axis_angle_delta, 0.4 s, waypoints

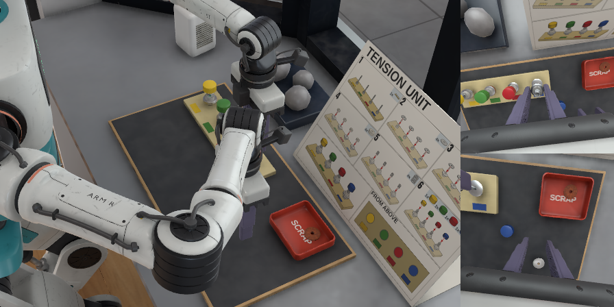R 433 -214 51, 0 0 -100, 10 -100 0, 42. L 520 -57 94, 0 0 -100, 14 -99 0, 31. Base. Camera 164 -927 1066, 22 64 -73, 95 -32 1

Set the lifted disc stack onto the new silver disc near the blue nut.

right position: 0.0 0.0 0.0
left position: -0.1 0.0 -0.7; gripper: 2.7
base: 0.0 0.0 0.0
